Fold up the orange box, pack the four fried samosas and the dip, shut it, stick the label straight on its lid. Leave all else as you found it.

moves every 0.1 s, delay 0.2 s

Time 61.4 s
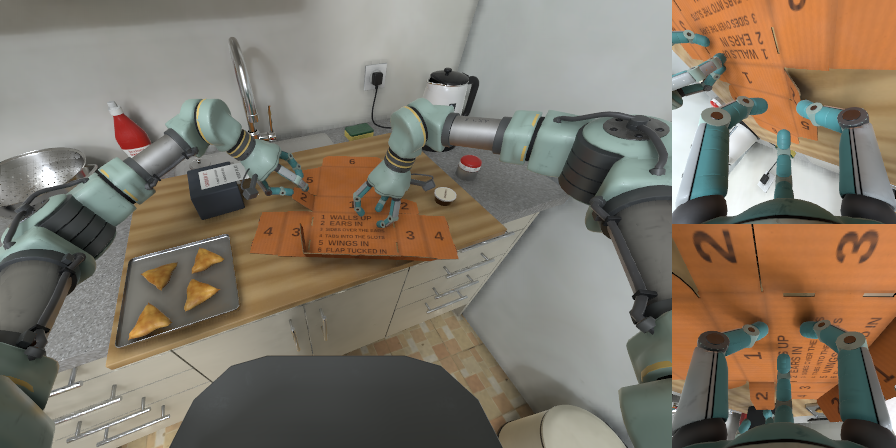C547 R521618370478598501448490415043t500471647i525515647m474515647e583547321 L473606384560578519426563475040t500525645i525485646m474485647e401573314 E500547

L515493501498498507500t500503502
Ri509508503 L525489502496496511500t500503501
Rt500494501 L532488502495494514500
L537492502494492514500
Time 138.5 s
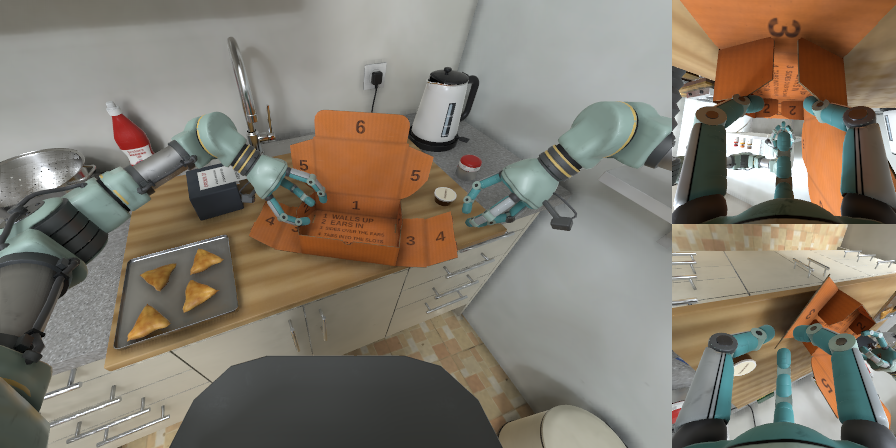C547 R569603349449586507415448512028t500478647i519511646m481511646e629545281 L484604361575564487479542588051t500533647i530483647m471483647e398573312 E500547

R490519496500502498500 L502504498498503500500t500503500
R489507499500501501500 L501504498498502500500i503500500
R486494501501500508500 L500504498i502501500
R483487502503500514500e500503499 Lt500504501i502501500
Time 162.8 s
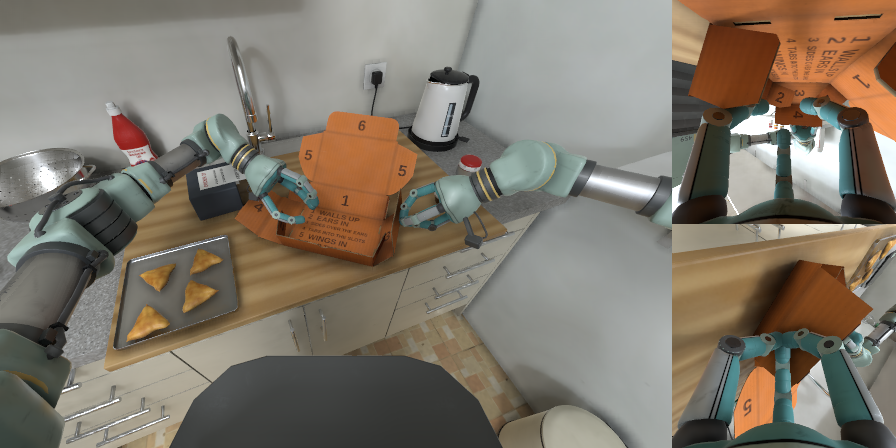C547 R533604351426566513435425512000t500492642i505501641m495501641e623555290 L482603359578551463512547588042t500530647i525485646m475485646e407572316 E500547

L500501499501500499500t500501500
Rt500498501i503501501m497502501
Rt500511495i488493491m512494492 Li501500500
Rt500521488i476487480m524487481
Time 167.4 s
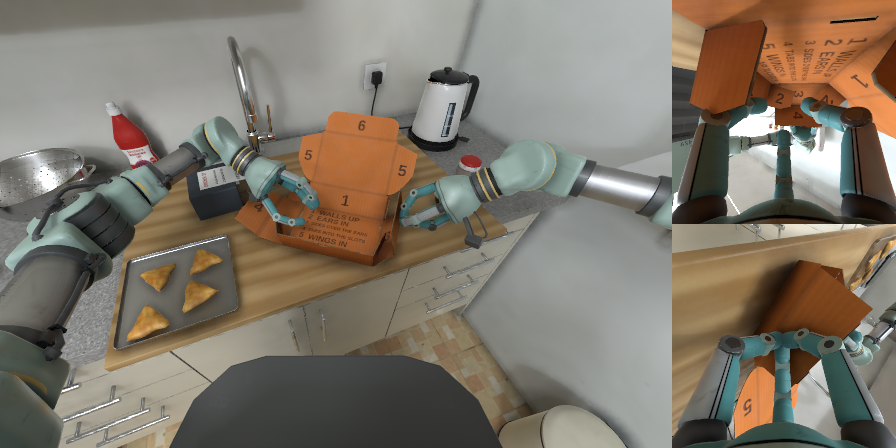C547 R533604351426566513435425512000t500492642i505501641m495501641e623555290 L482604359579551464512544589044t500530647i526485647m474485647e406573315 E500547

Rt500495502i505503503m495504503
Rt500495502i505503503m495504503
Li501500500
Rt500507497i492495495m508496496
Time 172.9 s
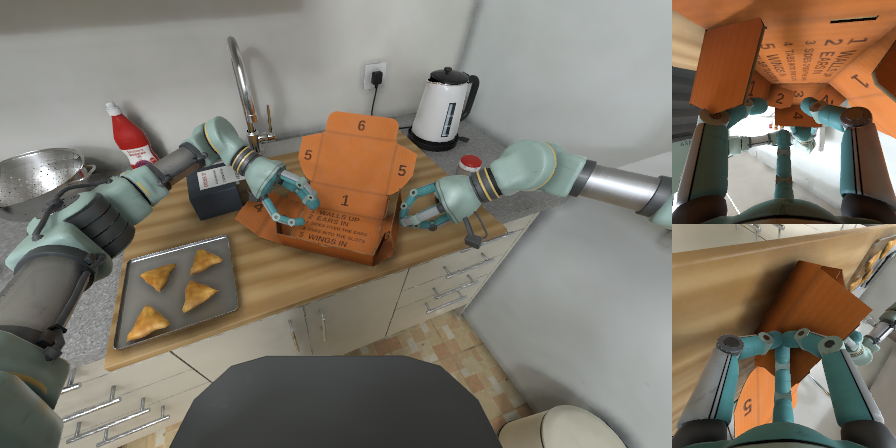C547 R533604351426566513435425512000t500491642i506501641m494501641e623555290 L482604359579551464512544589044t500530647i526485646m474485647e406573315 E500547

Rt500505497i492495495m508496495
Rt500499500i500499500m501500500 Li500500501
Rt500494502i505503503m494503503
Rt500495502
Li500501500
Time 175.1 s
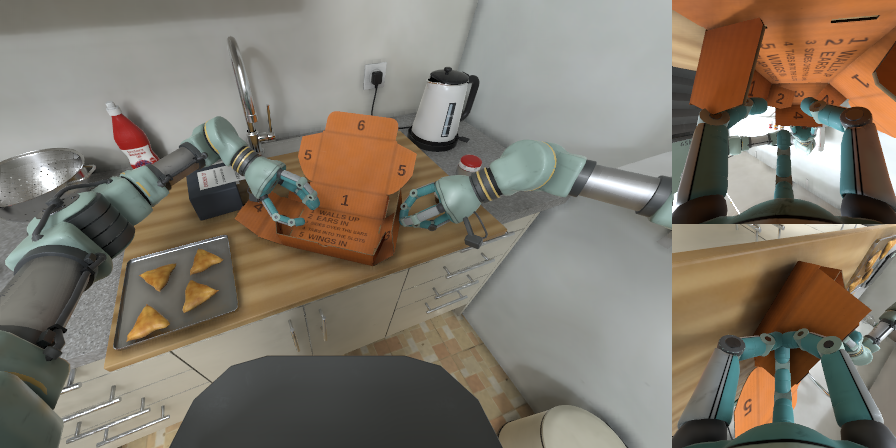C547 R533604351426566513435425512000t500491642i505501642m494501641e623555290 L482604359578551464512544589044t500530647i526485646m474485647e406573315 E500547

Rt500495502
Ri504502502 Li501500501
Rt500510496i489494493m511495494
Rt500520489i476487482m523488483
Rt500523486i473486478m527486478
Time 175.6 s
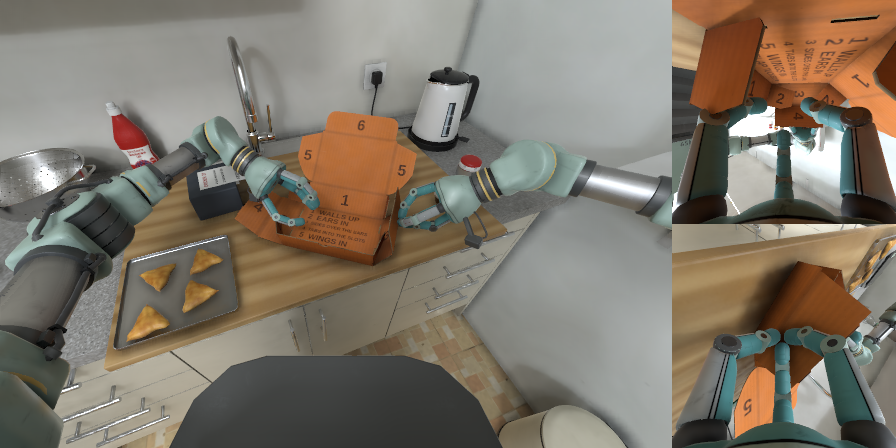C547 R533604351426566513435425512008t500486645i510504644m490503644e623555290 L482604359578551464512544589045t500530647i527485646m474485647e406573315 E500547

Rt500516490i480489484m520489484 Li499501500
Rt500509494i487493491m513493491
R500498498t500505497i493496495m507496495 Lt500502500i501499500m498499500
R510496495t500501498i497498497m503498497 Lt500503500i503498500m497498500
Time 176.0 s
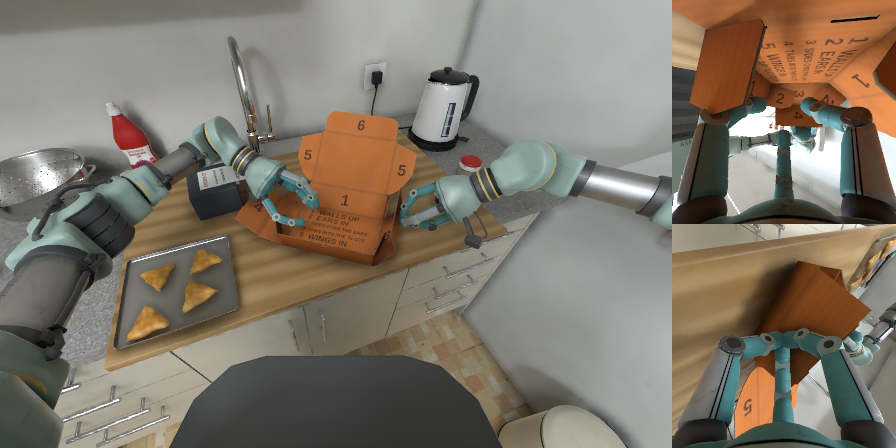C547 R533604351426566513435425512000t500492643i505501641m495501641e623555290 L482604359579551464512544589045t500530647i527485647m474485647e406573315 E500547

R523491490t500494501i507504502m493504502 Lt500503500i504498500
R525477485t500487503i515509505m486509505 Lm498499500
R517461481501500500500t500487503i515509505m485509505 Li503499499
R501454480506493495500m489507504
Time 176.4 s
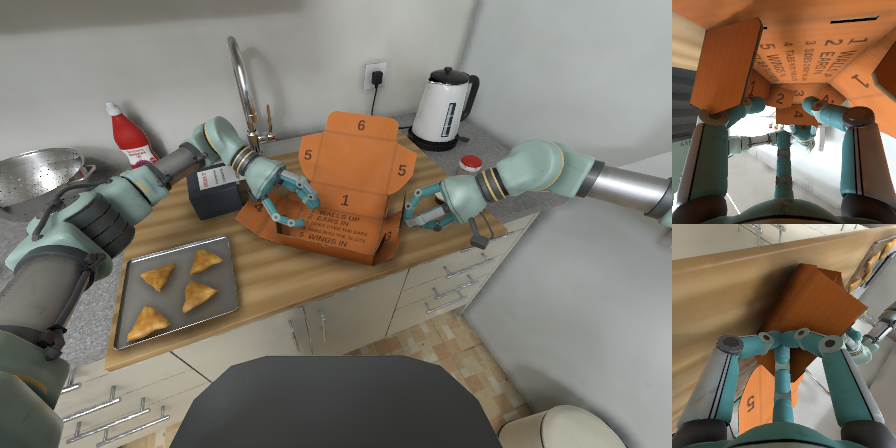C547 R537603350426566513435425512001t500489643i507501642m493501642e625554287 L482604359579550464512544589050t500533647i529483647m472483647e406573315 E500547

R487458480512484488500t500497501i504503501m496503501 L499498498
R474471481517475482500t500500501 L499488499504501499500
R466485482521471478500i499501500m501501500 L498476499509503497500i500501500
R462495482522469477500t500501500 L499471499521508493500i499501501
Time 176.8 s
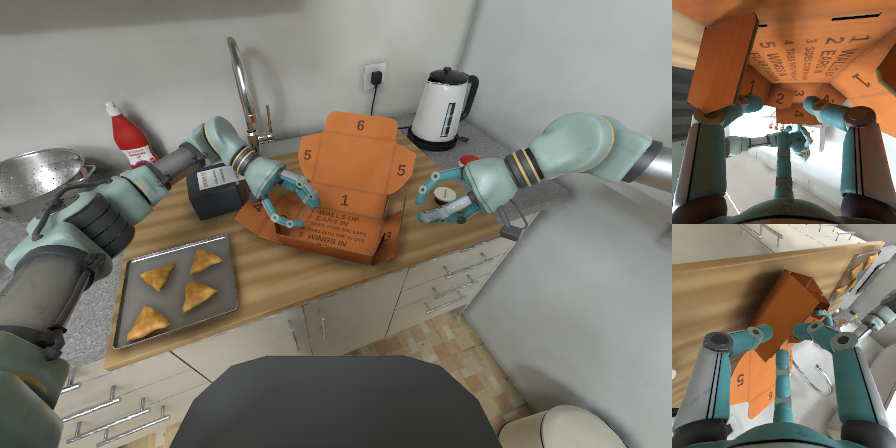C547 R540589343429569512430428502030t500476646i521510646m479510647e628548283 L482604359578551464512544589052t500534647i531482646m471483647e405573316 E500547

R461500481523469477500t500501500i499500500m501500500 L499475497533513489500
R461502480523469477500t500501500i499500500m501500500e460466534 L500480498541516487500i498500500
R461504480523469477500t500501500e455464533 L499482500544518486500
R461505481523469477500i499500500m501500500e449463532 L499485504544518486500i499500500
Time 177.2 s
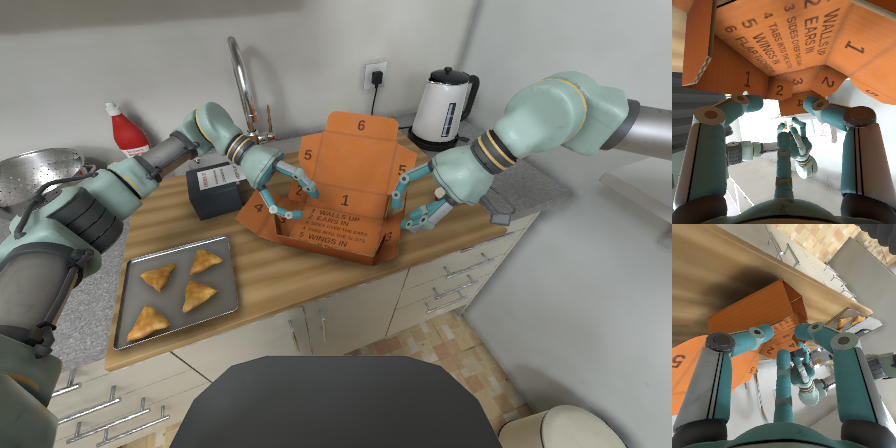C547 R528586337447584510421455457029t500477647i520511646m480511647e619537293 L482596359579552469523522595052t500534647i531483647m471483647e402570314 E500547

R461508483523469477500t500501500i499500500m501500500 L499487506545518485500
R463513487523469477500 L500490509544517485500
R466520491522469477500 L500492511544517485500
R473524495518475482500 L501495513544517486500
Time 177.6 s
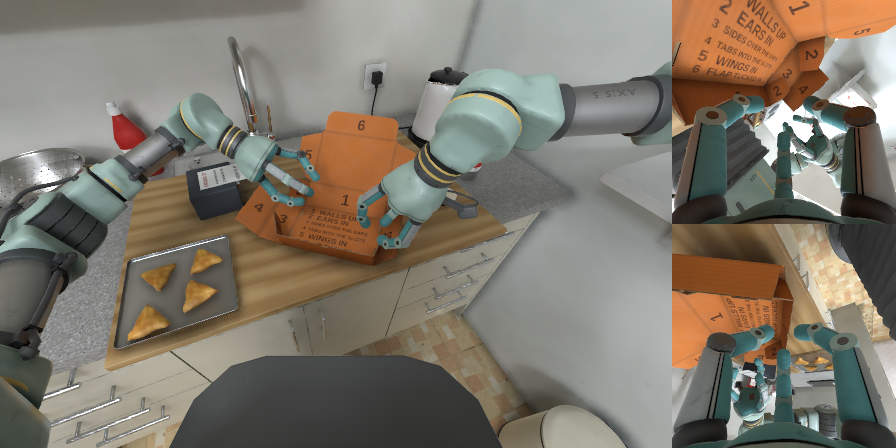C547 R514589331468593519439495421027t500478647i519511646m481511646e601524305 L482591361583552480542464583051t500534647i530483647m471483647e398571312 E500547

R479525499513483488500 L501497513545518486500
R489518500507491494500 L502498514545518486500
R496509500 L502499513544517486500
L502499509532513489500
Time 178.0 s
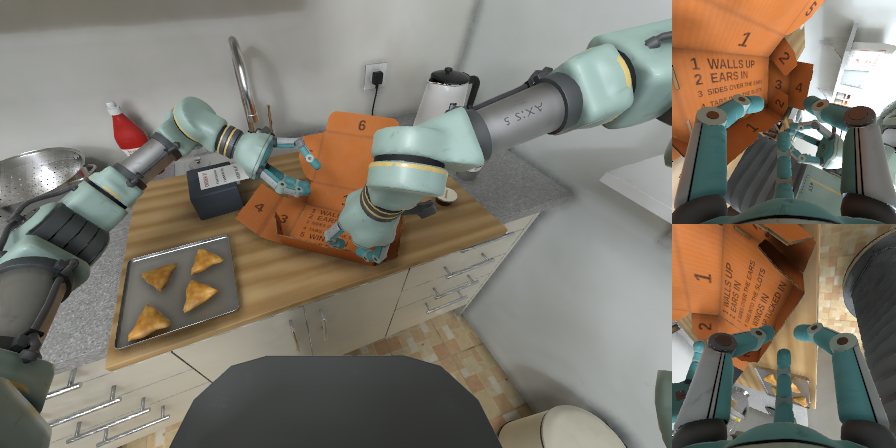C547 R504597330482593533470527409027t500479647i519511646m481511646e581518314 L482588366589545488545420540051t500534647i529483647m471483647e399575311 E500547

L502499504517507494500
hold
L501498498501500500500
hold
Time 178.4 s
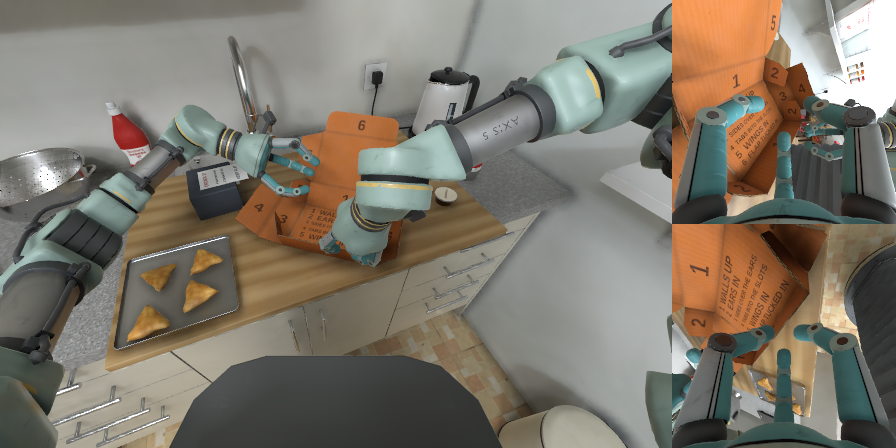C547 R503600330483592535473530408027t500479647i519511646m481511646e577518315 L482588370593536490536407496051t500534647i529483647m471483647e401578311 E500547

hold
hold
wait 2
R502499499 L502498499
hold
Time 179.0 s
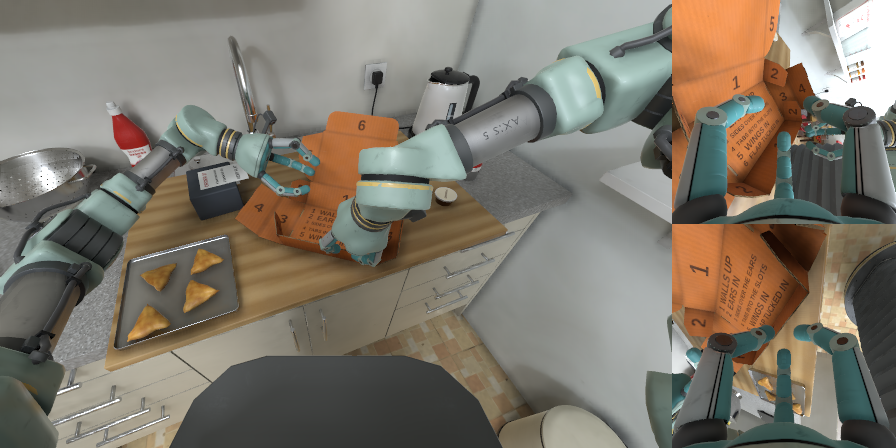C547 R503600330483592535473529408027t500479647i519511646m481511646e577518315 L482588370593536490536407495051t500534647i529483647m471483647e401578311 E500547

hold
hold
R499509501502500499500t500501500i498499500m501499500
R498519504503500499500t500504499i496498499m504498499e489510507
R497525507t500501500i499500500m501499500e488516509
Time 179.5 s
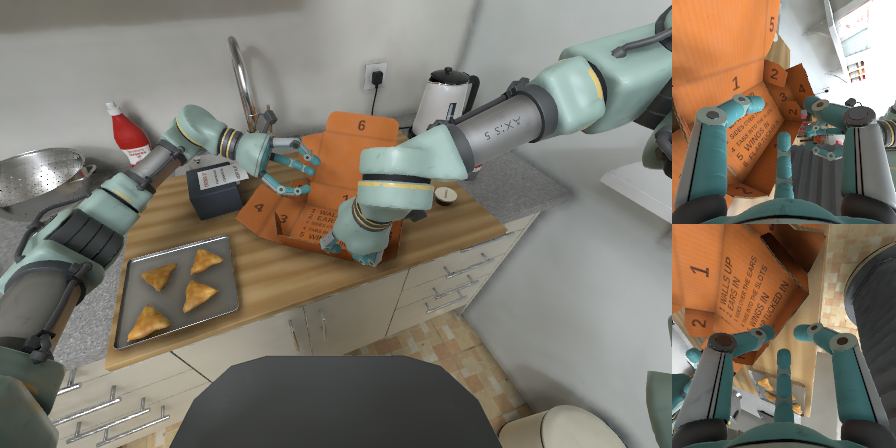C547 R503600330483592535473529408027t500479647i519511646m481511646e578518315 L483588370593536490536407495051t500534647i529483647m471483647e401578312 E500547

R496522508t500505498i494497497m506497497
R497517506t500499501i501501501m499501501
R499512504m499501501
R500506501t500497501
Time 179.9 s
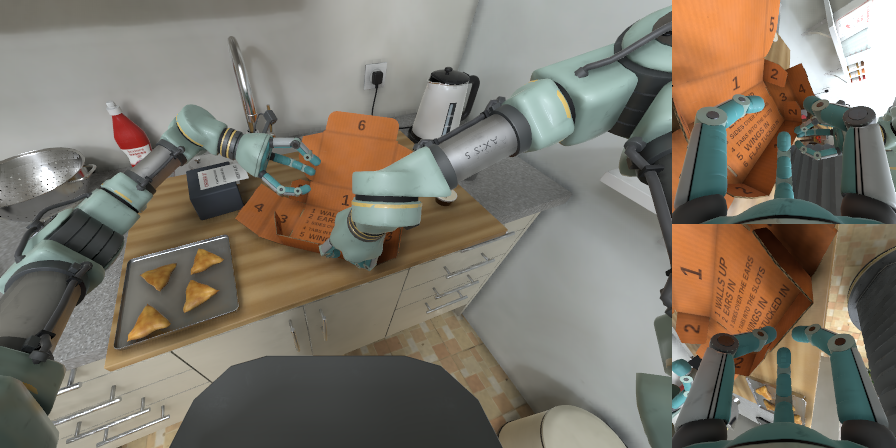C547 R502607332484592537474532409021t500482646i516509646m484509646e574523318 L483588370593536490536407495051t500534647i529483647m471483647e401578312 E500547

hold
hold
hold
Rt500504500i496498500m504498500
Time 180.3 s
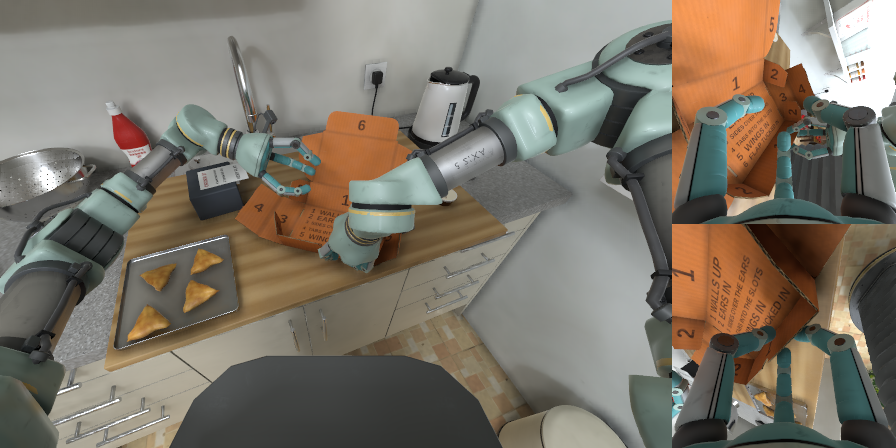C547 R502611334484592537473532409023t500480647i517510647m483510647e573525319 L483588370593536490536407495051t500534647i529483647m471483647e401578311 E500547

Rt500505500i496497500m504497500
R501499499t500505500i495497500m505497500
Rt500505500i495497500m505497500
Rt500505500i495497500m505497500
Rt500505500i495497500m505497500
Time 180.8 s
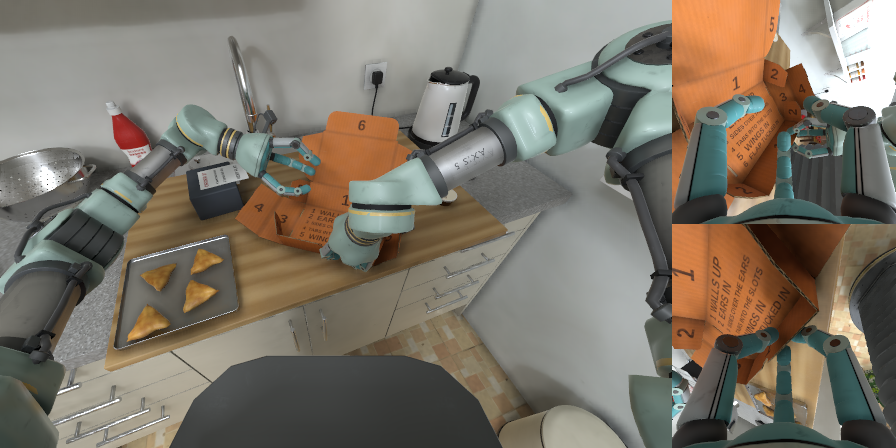C547 R502611334484592537473532409014t500485647i513508647m487507647e573525319 L483588370593536490536407495051t500534647i529483647m471483647e401578311 E500547

Rt500505500i495497500m505497500
Rt500503500i495497499m505497499
Rt500501500i498499499m502499499
Rt500509495i489493493m511493493
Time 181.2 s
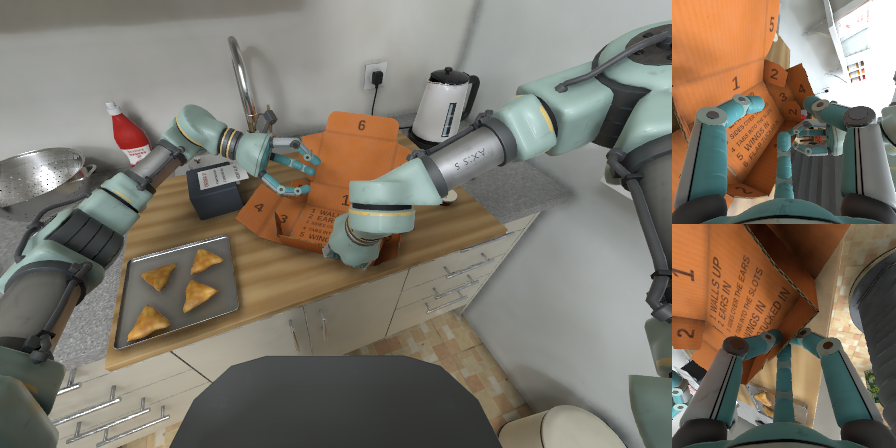C547 R502611334484592537473532409004t500490647i509505648m492505648e574526319 L483588370593536490536407495051t500534647i529483647m471483647e401578312 E500547

Rt500517490i481488485m520488485
Rt500522486i475485479m525484479
Ri476485481m524485480
hold
Ri476486481m523485481
Rm524485480
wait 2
R506499499500498500500
R513499499500496500500
R519499500500494500500
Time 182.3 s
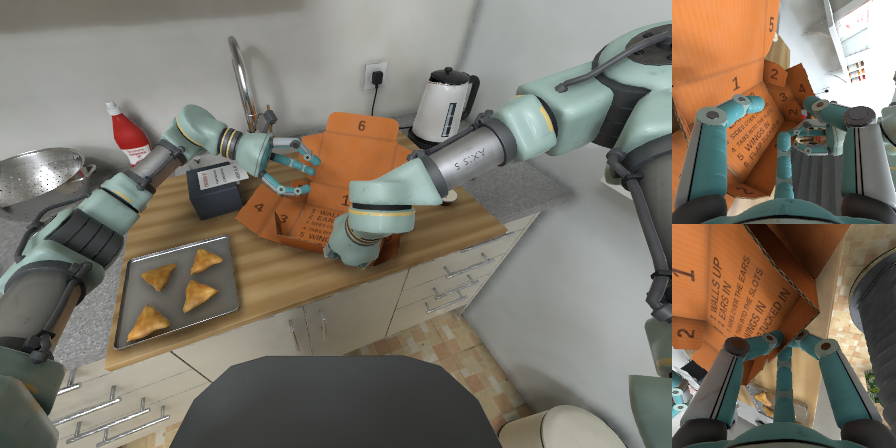C547 R502611334484592537473532409000t500492646i505504646m495504646e574526319 L483588370593536490536407495051t500534647i529483647m471483647e401578311 E500547

R522498500500493500500
R523499500500493500500
R523499499500492500500
R521499499500493500500e524499489
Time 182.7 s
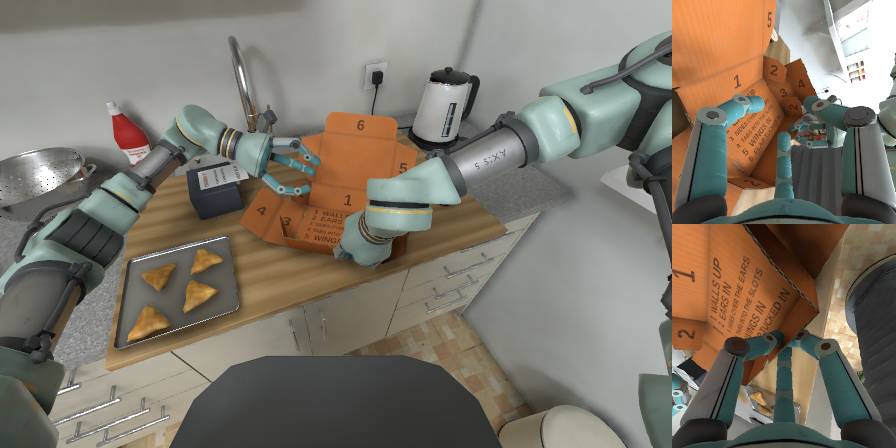C547 R507611334481592536480532407000t500492646i505504646m495504646e581526317 L483588370593536490536407495051t500534647i529483647m471483647e401578311 E500547

R518499500500494500500
R511500501500496500500
R505501502498498500500
R502501504492500500500
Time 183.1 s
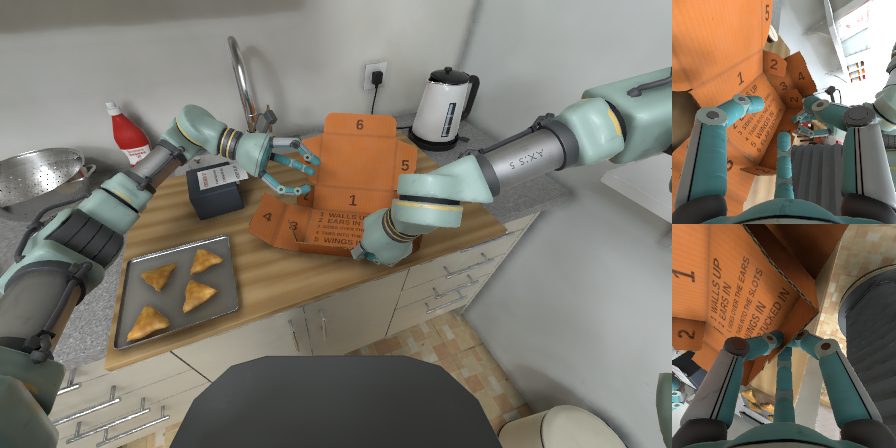C547 R514611334478592534488532406000t500492646i505504646m495504646e590525312 L483588370593536490536407495051t500534647i529483647m471483647e401578312 E500547

R502499507486500501500
R502498509482500502500
R502499509481500502500
R501499508482500502500
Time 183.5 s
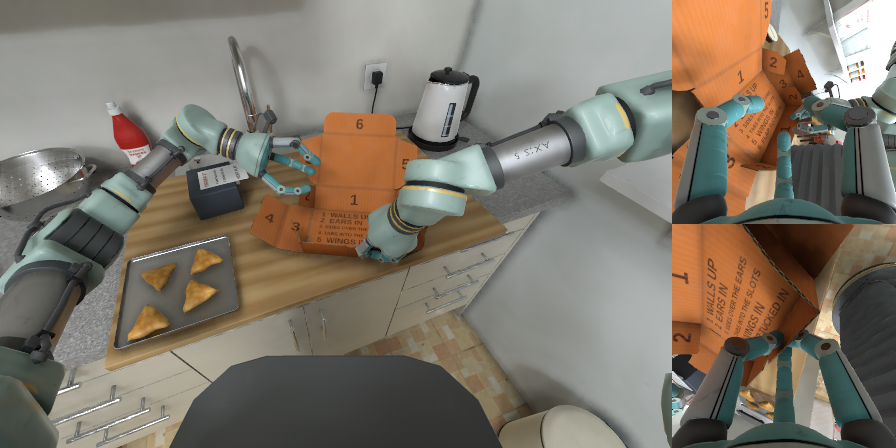C547 R516611336477594526490524404000t500492646i505504646m495504646e592525312 L483588371593536490536407495051t500534647i529483647m471483647e401578312 E500547

R501500506485500502500
R500500503490500502500
hold
hold
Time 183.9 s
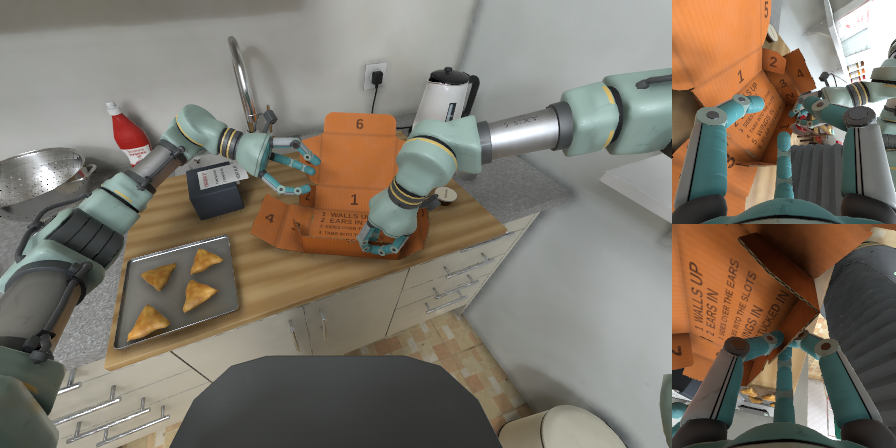C547 R516611338475597505489502401000t500492646i505504646m495504646e592527312 L483588370593536490536407495051t500534647i529483647m471483647e401578312 E500547

hold
R500501499 L497511510500500498500
R500502499 L495523519499499496500
L495530517499499496500
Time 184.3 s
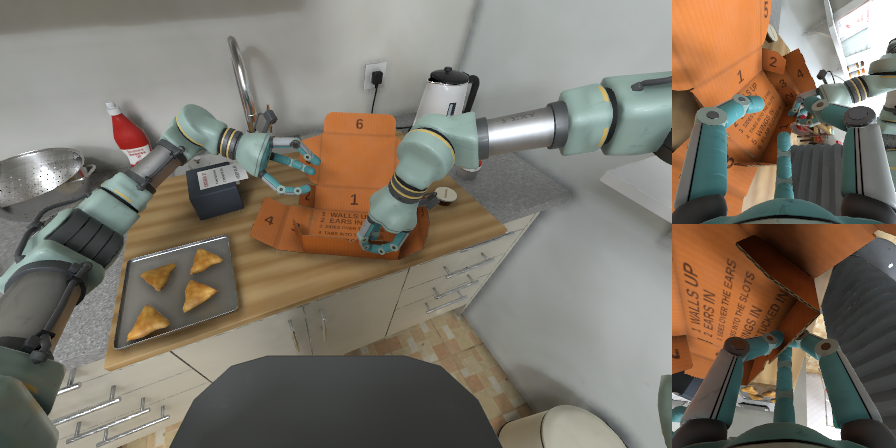C547 R516610339474596501489498401000t500492646i505504646m495504646e592529312 L483588370593536490536407495051t500534647i529483647m471483647e401578312 E500547

L496527507499499497500
Rt500519488 L497518498500500498500
L499510493
L500502490
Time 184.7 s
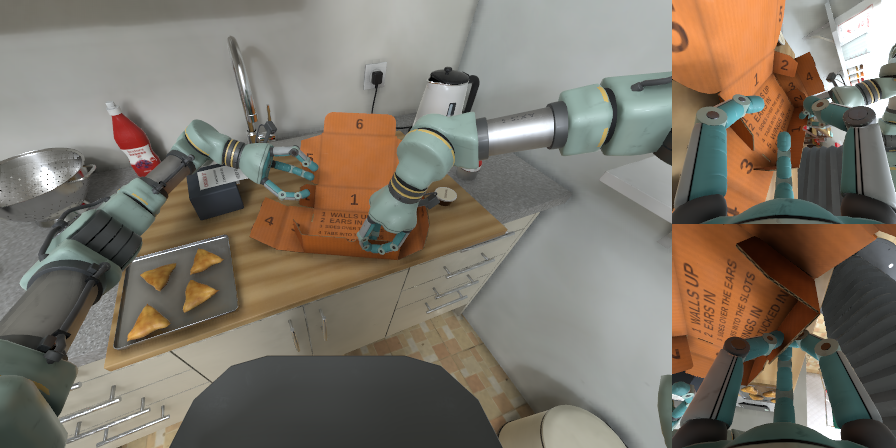C547 R516611339474596501490498401000t500492646i505504646m495504646e592529312 L481597376594532490532405497051t500534647i529483647m471483647e406581313 E500547

L501499487500501501500
L501498485500502501500
L501498483500502501500
L501500482500502501500
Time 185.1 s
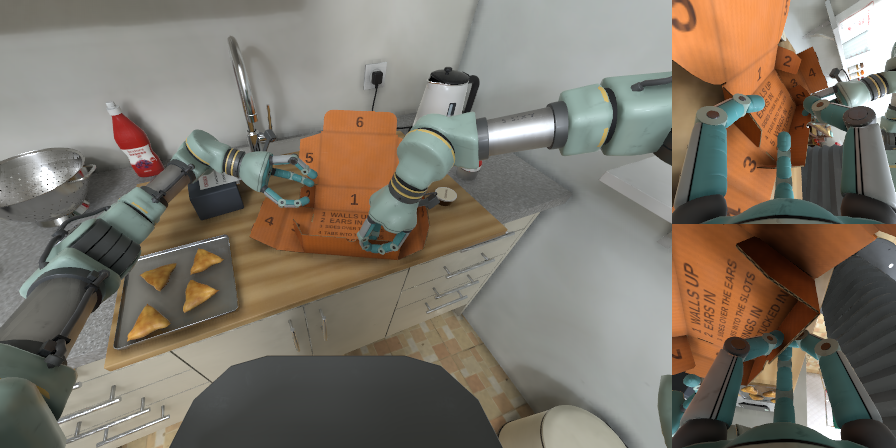C547 R516611339474596501489498401000t500492646i505504646m495504646e592529312 L481600373594531490531405496051t500534647i530484647m471483647e405584311 E500547

L501501482500502501500
L502502483500503501500i499498500
L502503484500503501500
L501504485i499497500
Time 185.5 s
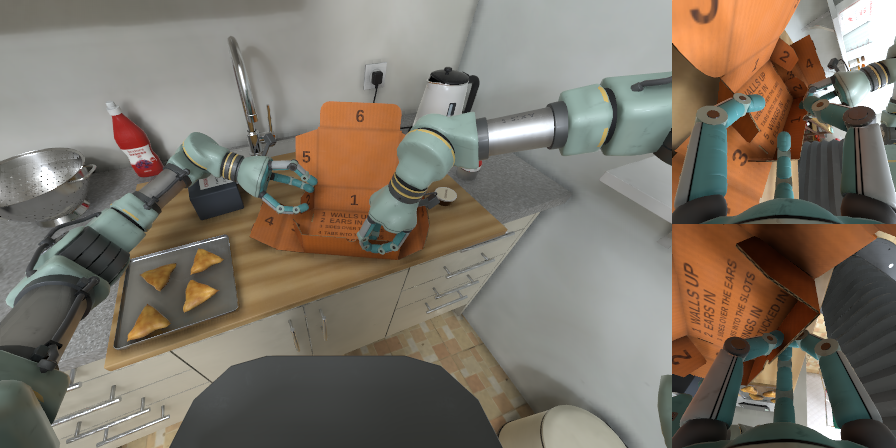C547 R516611339474596501489498401000t500492646i505504646m495504646e592529312 L481600368594533488532405495051t500534647i530485647m471483647e401585309 E500547

L501504487500502501500i499496500
L501504490i499496500
L501504493i499496500
L501504495i499496500
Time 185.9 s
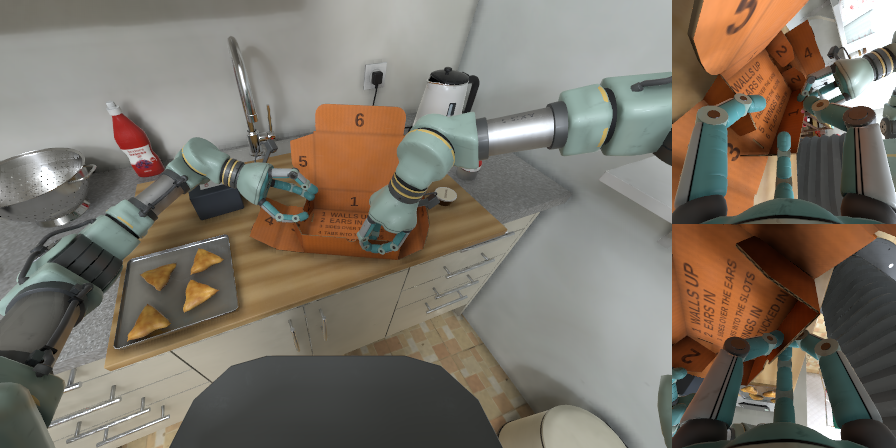C547 R516611339474596501489498401000t500492646i505504646m495504646e592529313 L481601363593534485533406494050t500534647i529485646m471483647e398587307 E500547

L501504496i500496500
Lm497496501
Li501496500m496494501
L501503499i501495501
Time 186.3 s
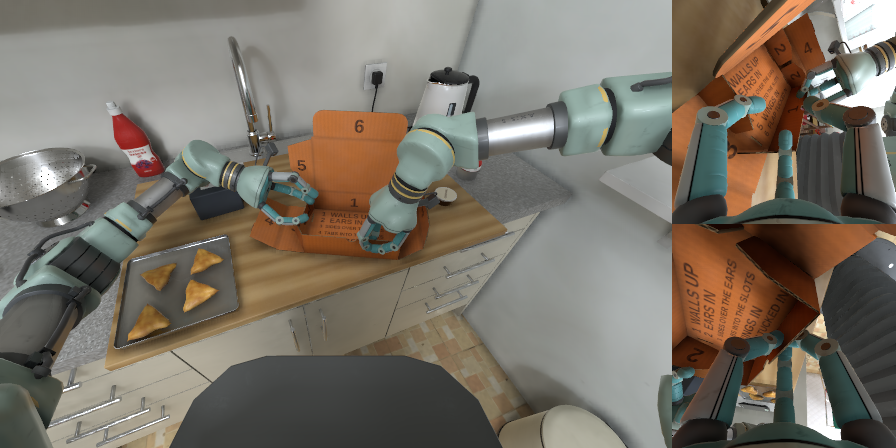C547 R516611339474596501489498401000t500492646i505504646m495504646e592529313 L481602361593534484533406494048t500534647i528484646m473487646e398587306 E500547

Lm495492502
Li502495501m494491502
Rt500515491i481489486m519488486 Lm494490502
Rt500505497i493496496m507496496 Lm494490501
Rt500499500i501500500m499500500 Li503495501m494489501
Rt500498500i502501500m498501500
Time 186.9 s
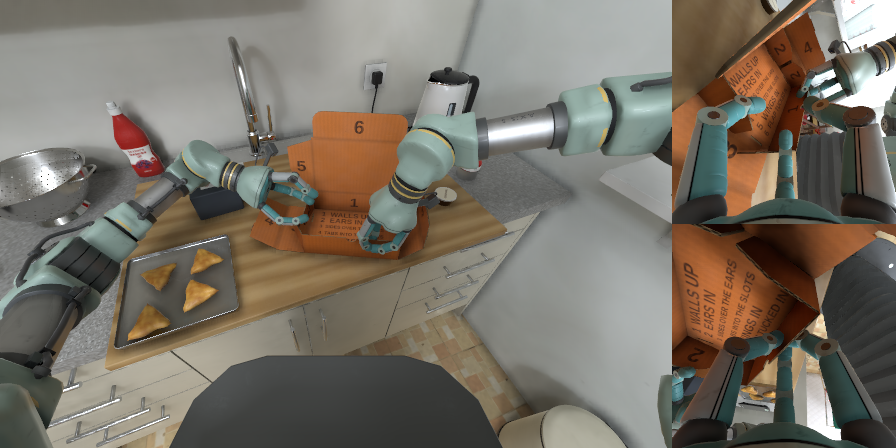C547 R516611339474596501489498401000t500492646i505504646m495504646e592529313 L481602361593534484533406494048t500534647i528484646m473487646e398587306 E500547

Rt500497500i503501500m497501500 Lm493489501
Rt500496500i503502500m497502500 L501504498i503495501m493488501
Rt500491500i509504500m491505500 L501504498500500500500i504494501
Rt500493500m491504500 Lm493488501
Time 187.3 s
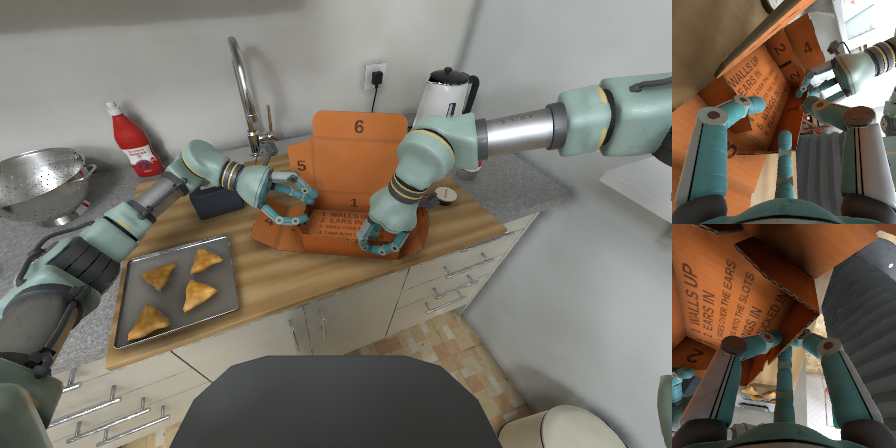C547 R516611339474596501489498401004t500489646i507505646m492505646e592529313 L481602361593534484533406494049t500534647i528484646m472486646e398587306 E500547

Rm493503500
Lm493489501
Ri501501501 Lm493489501
R500498499t500500501
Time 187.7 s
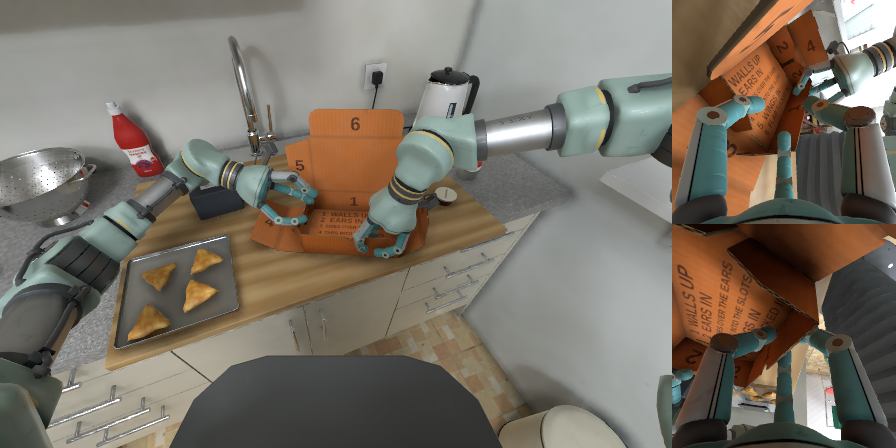C547 R516611339474597501489498401020t500481646i515509646m484509646e592529313 L481602361593534484534406494050t500534647i529483647m471484647e398587306 E500547

Lm493489501
R500497499 Li504495501
R501497499
R501497499
Lm493489501
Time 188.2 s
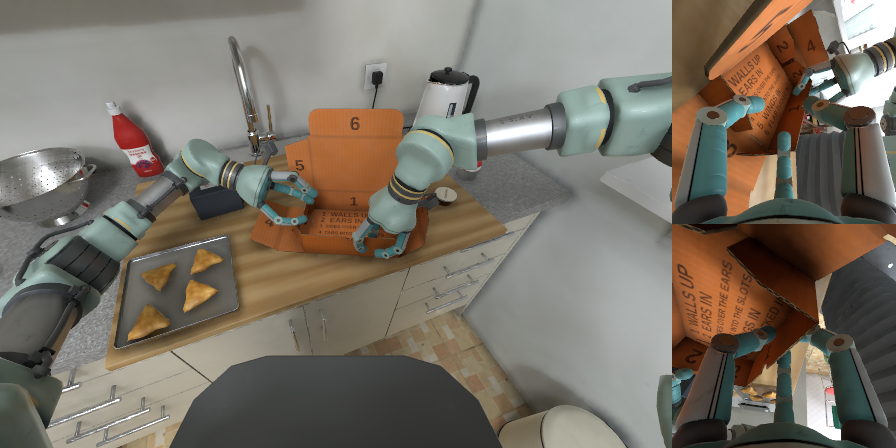C547 R516611339474597501489498401022t500481647i516510647m483510646e592529313 L481602361593534484534406494051t500534647i529483647m471483647e398587306 E500547

hold
hold
R505484499t500492500i507504500m493504501
R511469500499502500500t500483500i515508500m486508501e508482490 Li504494500
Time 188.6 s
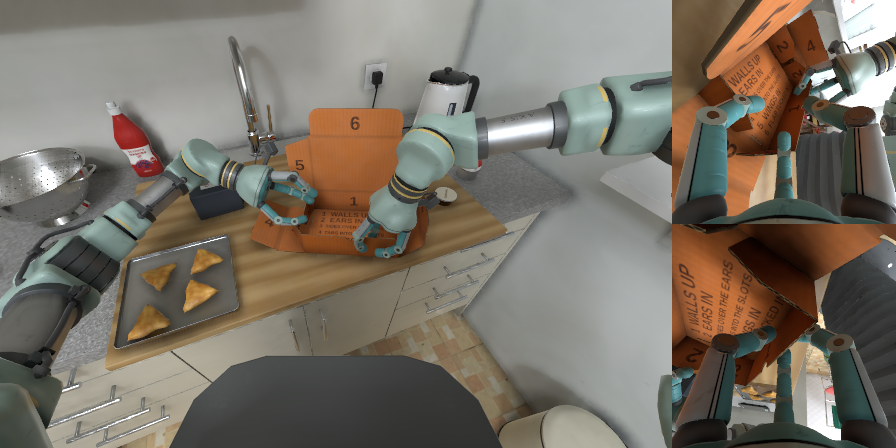C547 R516610339474597501489498401022t500481647i516510647m483510646e592529313 L481602361593534484534406494051t500534647i529483647m471483647e398587306 E500547

R518458502495510503500
R524458504489520507500m491505500 Lm493489501
R528462506484529511500
R531466508481534514500
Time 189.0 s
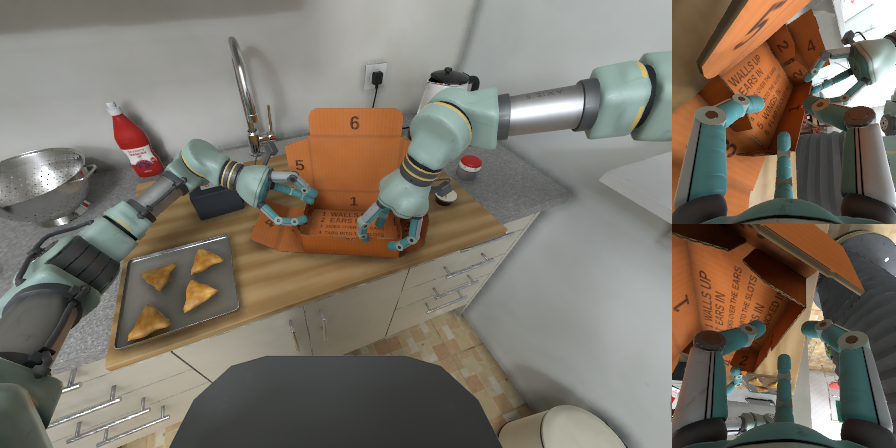C547 R520600339472596500482494402051t500466647i529516647m472517647e596524309 L481602361593534484534406494052t500534647i530483646m471483647e398587306 E500547

R534470510479536515500 Li502495501
R536474511479536515500
R538480512479536514500
R540488513479536514500
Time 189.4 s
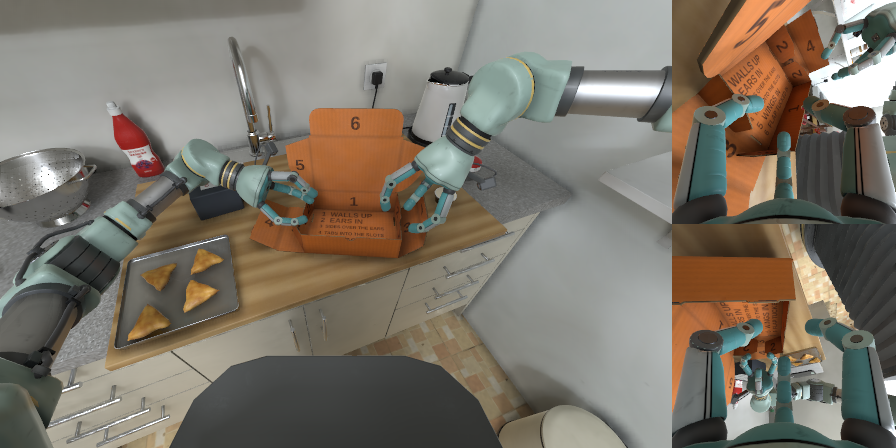C547 R531588343454589493447467422056t500464647i531518647m469518647e608526301 L481602361593534484534406494052t500534647i530483646m471483647e398587306 E500547

R541495515479537514500
R541501516479537514500 Lm493490501
R539510515480536514500e521520479
R534519513481534513500 Li502494502
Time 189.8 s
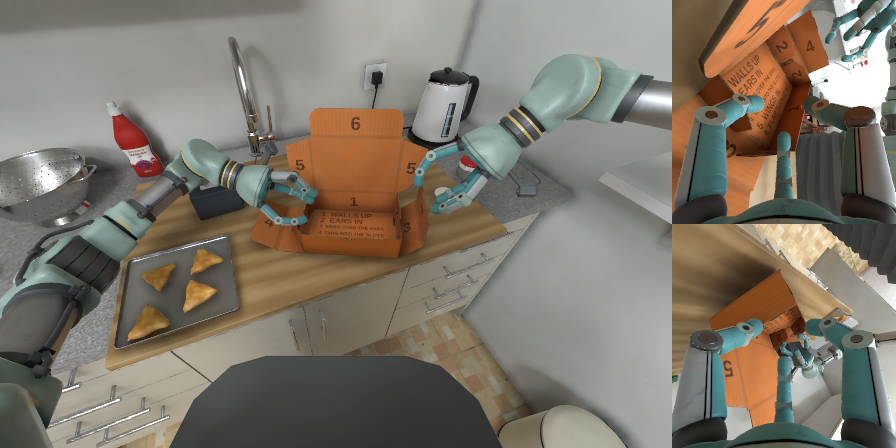C547 R545584348436577496429440464056t500464647i531518647m469518647e620532292 L481602361593534484534406494052t500534647i530483646m471483647e397587306 E500547

R522532509486524509500
R510540507493513504500
R496539504498504501500 Li501494501
R488530503
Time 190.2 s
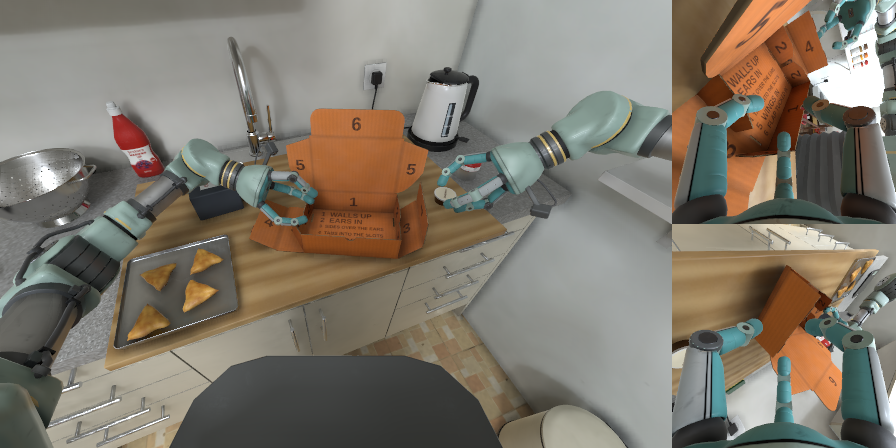C547 R556592353426567507433426506056t500464647i531518647m469518647e626540285 L481602361592534484534406494052t500534647i530483647m470482647e397587307 E500547

R488516501 Li501495500m495491501
hold
hold
Li502494500m496490501
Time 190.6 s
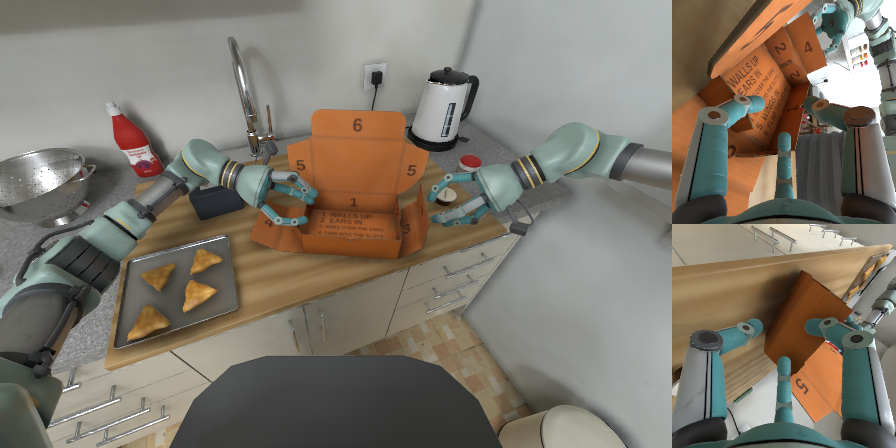C547 R553602354426567508433426507056t500464647i531518647m469518647e625545287 L481602361593534484534406494052t500534647i529483647m469483647e397587306 E500547

hold
Lm497490501
hold
R498499499
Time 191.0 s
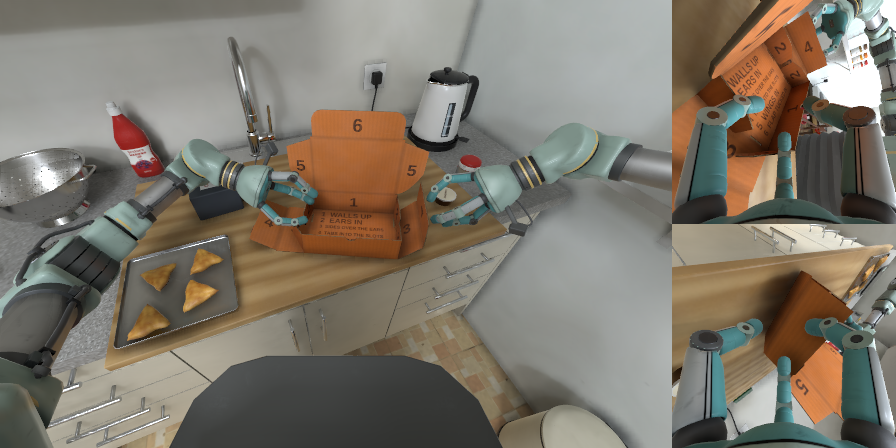C547 R553602354426567508433426507056t500464647i531518647m469518647e625545287 L481602361593534484534406494052t500534647i529483647m469483647e397587306 E500547

hold
Lm497490501
hold
Lm498490500
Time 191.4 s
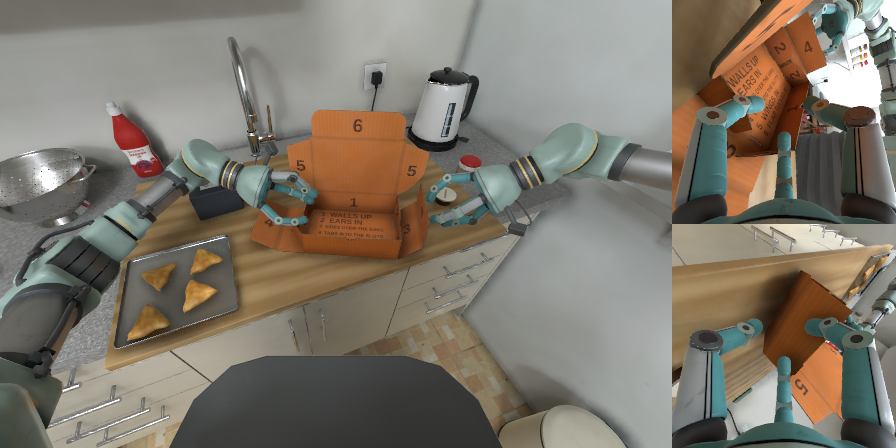C547 R552602354426567508433426507056t500464647i531518647m469518647e625545287 L481602361593534484534406494052t500534647i529483647m470483647e397587306 E500547

hold
Li503495500
R495498501500500501500 L501505498500500500500
R487496503 L502504499499500500500
R477494504
R469493503500500498500 L501504499499499500500
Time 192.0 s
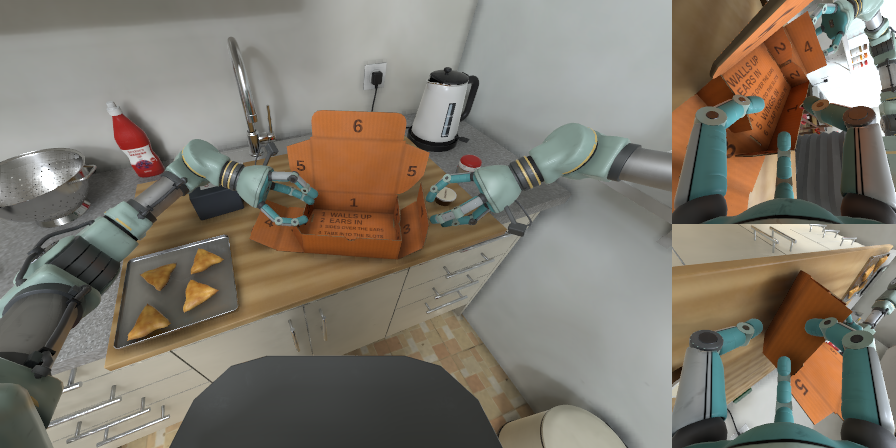C547 R552602354426567508434426507056t500464647i531518647m469518647e625545288 L481602361592534484534406494051t500534647i529483646m471483647e397587306 E500547

R464494503500500495500
R462497503499500491500 Li503495501m497492501
R463501503499500486500
R467505502498500482500
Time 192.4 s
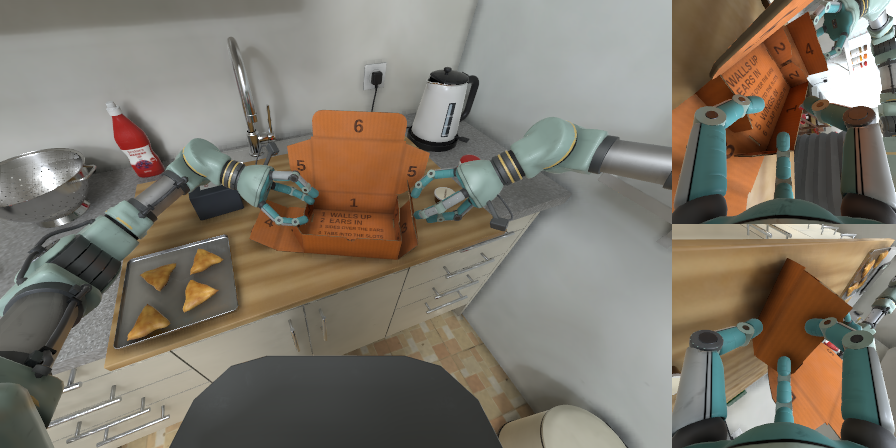C547 R542600356427568508432427507056t500464647i531518647m469518647e621543292 L481602361592535483534406496052t500534647i529483646m471482647e397587307 E500547

R472507502498500477500
R477507501497500472500e444456531 Lm497493501
R484505501498500475500e447461525 Li503495502
R492502500499500484500 Lm498493500
